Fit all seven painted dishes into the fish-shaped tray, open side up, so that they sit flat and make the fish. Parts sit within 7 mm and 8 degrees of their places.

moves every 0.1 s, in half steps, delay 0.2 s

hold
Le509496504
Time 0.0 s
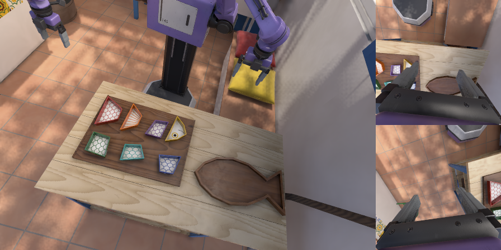C558 R381665442500600500595500468094e438575493 L587638395500600500595500468094e551569470

Le526488509
Le538484513
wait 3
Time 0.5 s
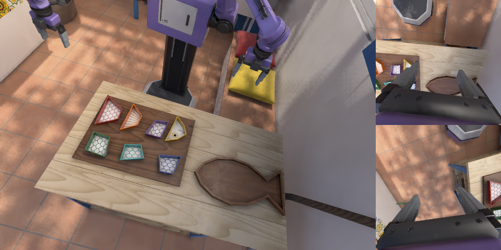C558 R381665442500600500595500468094e438576493 L587638395500600500595500468094e554568471

hold
B501500502
B507500512
B515500528
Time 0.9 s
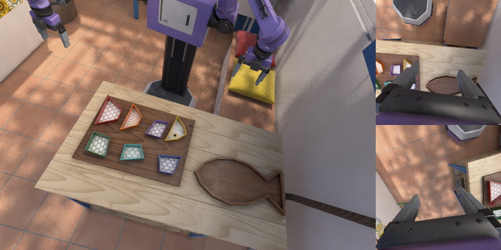C558 R381665442500600500595500468094e438576493 L587638395500600500595500468094e556567472

R502500494 L502502497 B524501546
B532502560
R504502491 L505504496 B538502569
B541503573
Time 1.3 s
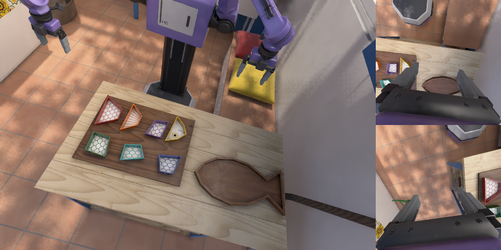C558 R385665428500600500597500475094e439576483 L594637396500600500597500474094e558567469

B541503575
R502498501 B539503573
B535502563
B529502552
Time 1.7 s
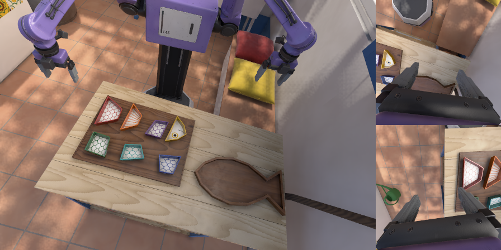C558 R402665391500600500600500492094e446576451 L613638397500600500600500492094e566567462

R498498503 B521501537
R496498505 L498496503 B511501520
R495498506 L496496502 B503500502
R494498508 B499500489
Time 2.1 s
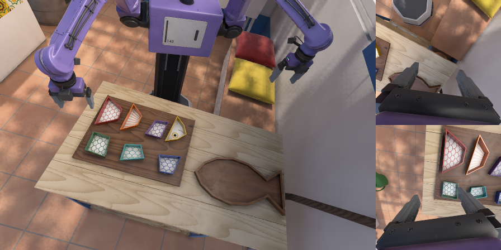C558 R426665357500600500599500510094e456576428 L633638401500600500600500510094e572567458

B499500476
R496500502 L497500498 B500500464
B500500453
R497502500 B500500443
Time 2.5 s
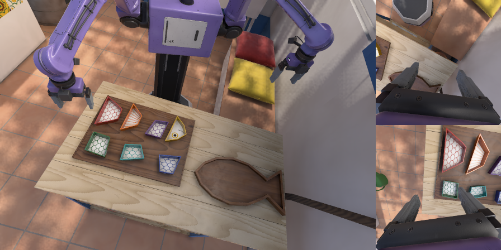C558 R422664360500600500600500508094e454576429 L631638399500600500600500508094e572567456

L497498500 B500500434
R496498505 L496498502 B500500426
B500500421
L498500499 B500500417
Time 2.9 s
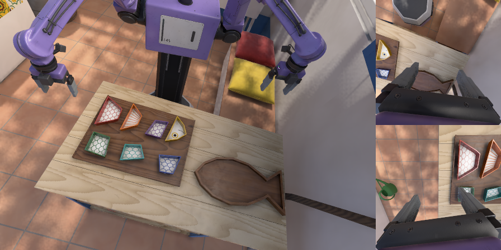C558 R403665376500600500600500493094e445575440 L615638382500600500600500493094e565567449

R499500502 B500500415
B500500415
B500500416
B500500420
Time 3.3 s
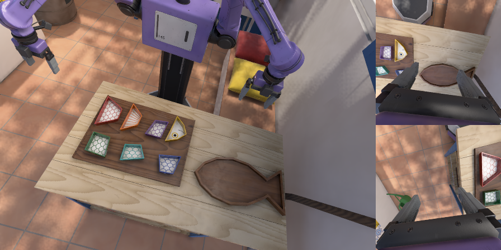C558 R379665405500600500596500471094e435575458 L587638363500600500596500470094e554567439

B500500425
R501500498 B500500433
B500500441
B500500451
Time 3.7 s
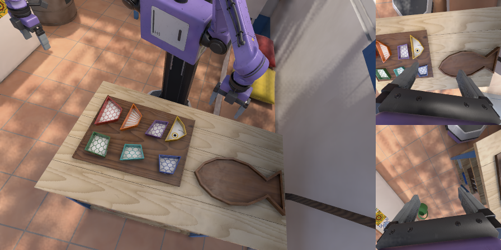C558 R362665439500600500587500450094e429575478 L556638352500600500586500450094e541567433

R501498498 L503500500 B500500462
R502498497 B500501474
B500501486
R502500494 L506500499
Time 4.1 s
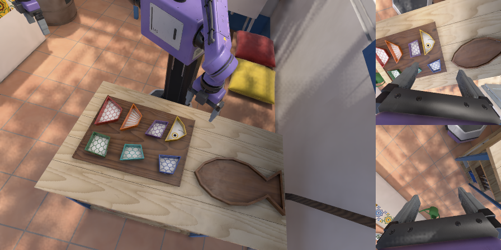C558 R356665463500600500578500438094e427575491 L535638348500600500578500438094e531567431

hold
hold
hold
L499500502
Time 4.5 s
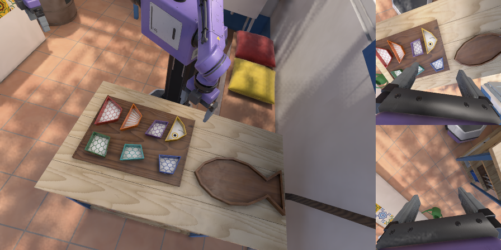C558 R356665466500600500577500436094e427576493 L531638348500600500577500436094e530567430

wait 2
L497502500 B500500500
L485510506500498500500
L465522514498494499500
L441538523498490499500
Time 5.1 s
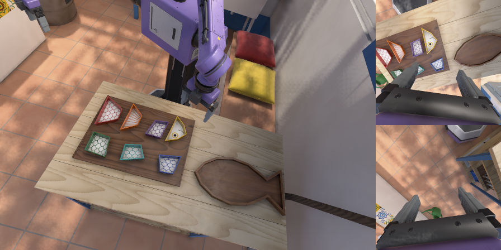C558 R356665466500600500577500436094e427576493 L532638348500600500577500436094e530567430

L420550530498488496500e463514523
L403562537498486496500e476508519
L393568540498484496500e490502513
L389570542497484498500e502498501
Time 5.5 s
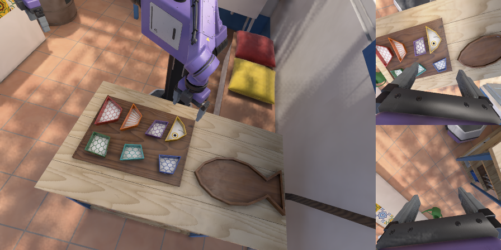C558 R356665466500600500577500436094e427576493 L524643351501600499580499439094e526568433

L389570542497484498460e503500492
L388570544498484499460e499504482
L388570544498484499460e493508472
L385570544498482499465e487512463
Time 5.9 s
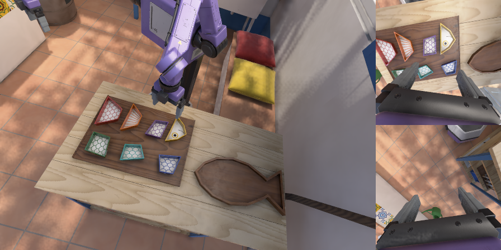C558 R356665466500600500577500436094e427576493 L506655358504600498585496447092e524569434

L386570543497482498500e479518457
L386570543498482496500e470526453
L386572543500484497500e464534451
L388572544500484497500e458540449
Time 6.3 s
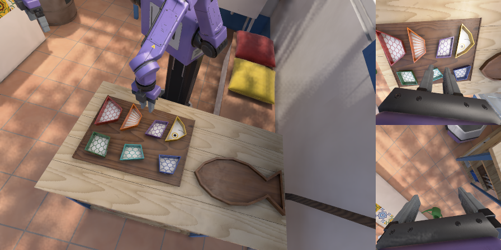C558 R356665466500600500577500436094e427576493 L489665364506600497589494455026e522571429

L385572544498484499500e454548448
L388570544497484498500e451556449
L386570543497484498500e447568451
L386570543497482498500e444578451
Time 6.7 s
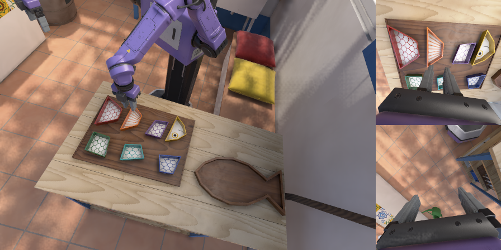C558 R356665466500600500577500436094e427575493 L468679372509600497593490465026e515577421

L386570543500482497500e442588454
L393568540500484497500e444596458
L401564536500486497500e449600465
L417554531498488499500e460592473
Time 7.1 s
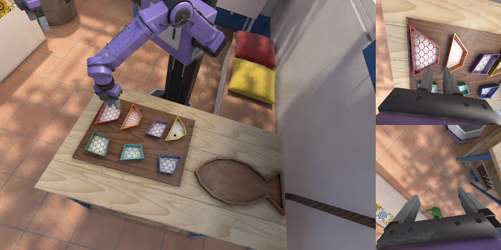C558 R356665466500600500577500436094e427576493 L451689379512599497596488473026e505590413

L436542522497490500500e467578481
L462526514
hold
hold
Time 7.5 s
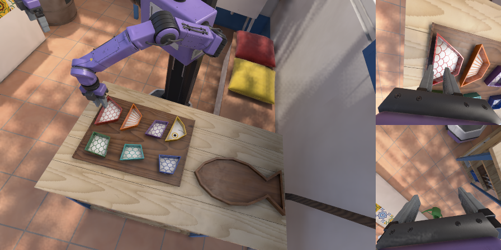C558 R356665466500600500577500436094e427576493 L434700386514599498597486482026e498606408

L498500499500500500500
hold
hold
hold
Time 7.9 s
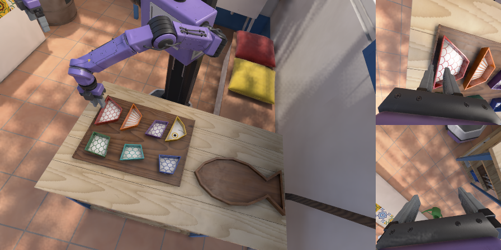C558 R356665466500600500577500436094e427576493 L432701387513599497598486483026e496608407

L504522498e504512488
L507544498e503526480
L510556497502498501500
L508550496
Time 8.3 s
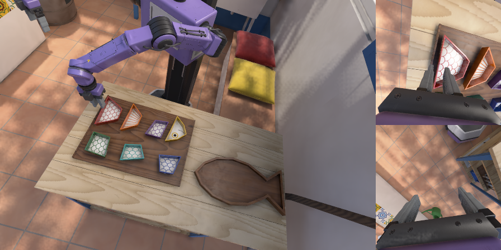C558 R356665466500600500577500436094e427576493 L432702386514599498598486483026e496609407

L504534498
L503520500
hold
hold
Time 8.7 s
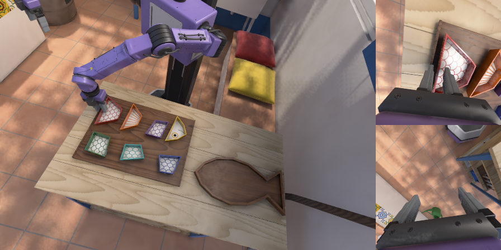C558 R356665466500600500577500436094e427576493 L433711386514599499598486484026e496614404

L501502498
L500502500500500500474
hold
hold
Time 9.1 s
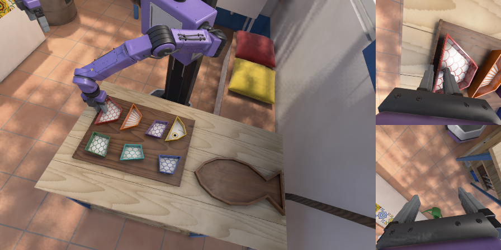C558 R356665466500600500577500436094e427576493 L433712386513599498598487484026e496615404

hold
L502498501
L502488501
L502474501
L501452498
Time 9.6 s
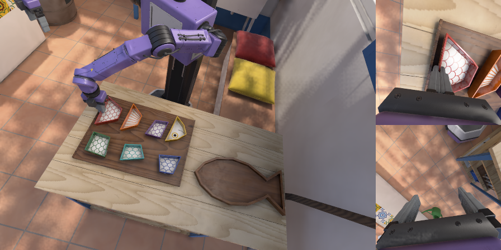C558 R356665466500600500577500436094e427576493 L433712386513599498598487484004e496615404

L502436497
L519434491
L540442483
L570456470
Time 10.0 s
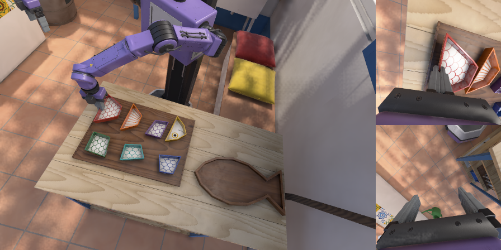C558 R356665466500600500577500436094e427576493 L433704386513599498598487484004e497610405

L594466457e565434469
L613478449e576436464
L625486446e581444461
L629494444e583450465
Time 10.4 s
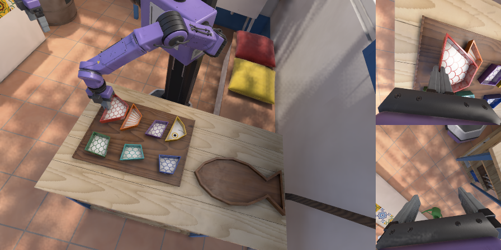C558 R356665466500600500577500436094e427576493 L445697381513599498598487484004e505600402

L632496443500500497500e585456469
L632498443e586464472
L632498443e587468473
L632500443
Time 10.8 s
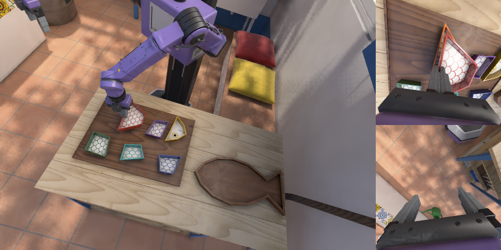C558 R356665466500600500577500436094e427576493 L466696371513599498598487484004e519591396

L632500443
L632500443
L632498443e592488483
L632498443e595494486
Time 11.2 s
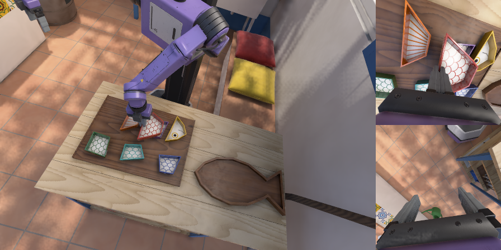C558 R356665466500600500577500436094e427576493 L485696363513599498598487484004e534585392

L632498443e597498487
L632500443
L632500443
L632500443
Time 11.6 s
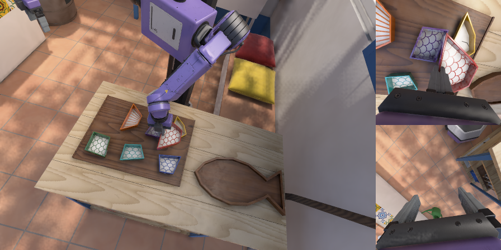C558 R356665466500600500577500436094e427576493 L509696352513599498598487484004e550584389

L632498443e586512502
L631498440e586518502
L631498440e584522505
L633498442e575524506
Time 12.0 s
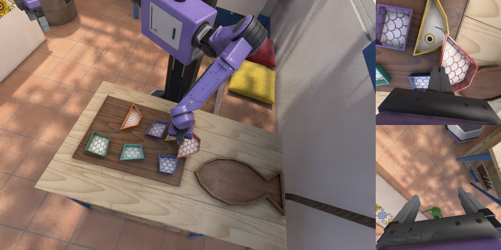C558 R356665466500600500577500436094e427576493 L531696343513599498598487484004e565585389

L633498442e570524507
L632498443e552520507
L633498442e528512503
L633500442e504506498
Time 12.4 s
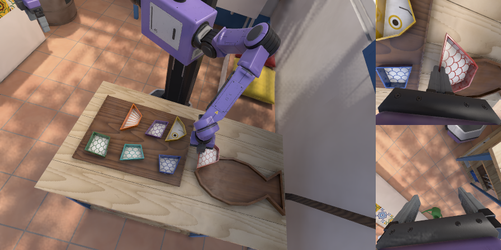C558 R356665466500600500577500436094e427576493 L550696334513599498598487484004e579589390

L631496440e492504491
L631496440e496514485
L630498442e503524480
L632502443e518540479
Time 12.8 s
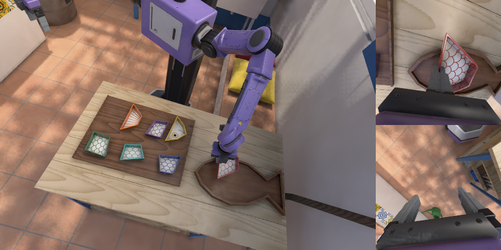C558 R356665466500600500577500436094e427576493 L571696325513599499598487484004e582591390

L630508445e532556477
L625514446
L615520449
L597526457
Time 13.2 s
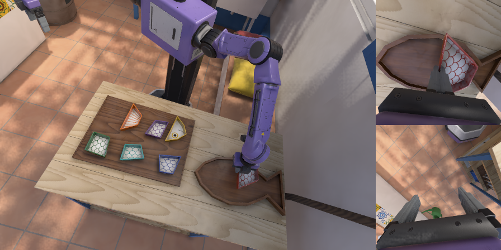C558 R356665466500600500577500436094e427576493 L596697314513599499598487484004e585597387

L574528468
L544520481
hold
hold
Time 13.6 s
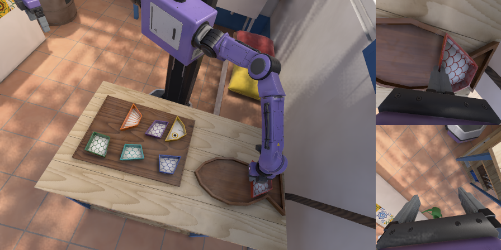C558 R356665466500600500577500436094e427576493 L610701307513599499598487484004e591609383

L500498500
hold
hold
L498498499500502500500
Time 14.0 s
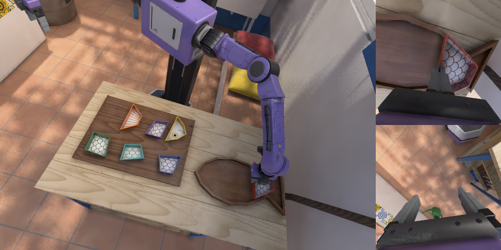C558 R356665466500600500577500436094e427576493 L613702306514599498598486484004e591612382

L496498495
L495496494
L496500492
L496514495
L500530497
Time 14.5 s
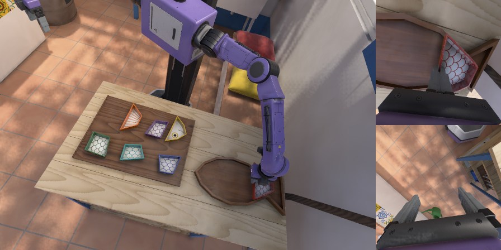C558 R356665466500600500577500436094e427576493 L613702305513599498598486483004e591612382

L500542500
L502542501
L500534500
L499526502
